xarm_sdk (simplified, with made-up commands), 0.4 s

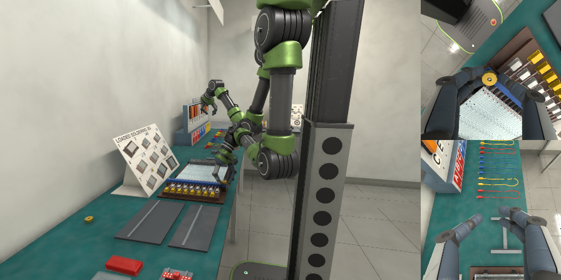R 449 -565 309, -1 -62 -78, -100 -7 7, 27, tips 0 -23 146, 12 21 146, -12 21 146. L 268 -18 60, 0 1 -100, 77 64 1, 24, tips 0 21 146, 12 -21 147, -12 -20 147. Base. Camera 141 905 481, 20 -95 -24, -98 -20 0
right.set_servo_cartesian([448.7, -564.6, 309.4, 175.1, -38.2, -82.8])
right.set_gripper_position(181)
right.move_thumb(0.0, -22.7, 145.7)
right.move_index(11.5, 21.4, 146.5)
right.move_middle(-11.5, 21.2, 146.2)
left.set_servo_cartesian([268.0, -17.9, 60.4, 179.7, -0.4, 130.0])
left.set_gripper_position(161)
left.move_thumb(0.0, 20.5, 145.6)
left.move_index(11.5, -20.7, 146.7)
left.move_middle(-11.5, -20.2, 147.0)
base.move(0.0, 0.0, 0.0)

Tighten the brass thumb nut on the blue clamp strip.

right.set_servo_cartesian([448.7, -564.8, 309.3, 175.0, -38.3, -82.8])
right.set_gripper_position(182)
right.move_index(11.5, 21.2, 146.4)
right.move_middle(-11.5, 21.3, 146.1)
left.set_servo_cartesian([268.6, -18.3, 59.4, 179.8, -0.2, 118.3])
left.set_gripper_position(16)
left.move_thumb(0.0, 5.7, 139.7)
left.move_index(11.5, -10.1, 142.6)
left.move_middle(-11.5, -7.8, 142.3)
